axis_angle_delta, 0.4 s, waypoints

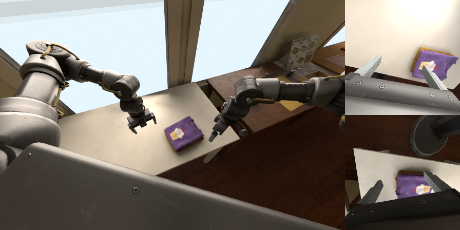R 453 -144 231, -3 4 -100, -85 52 5, 110. L 401 249 212, 6 -6 -100, 68 -73 8, 110. Base. Head 14 54. Camera 121 18 787, 56 14 -81, 25 -97 0

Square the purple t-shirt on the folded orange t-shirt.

done
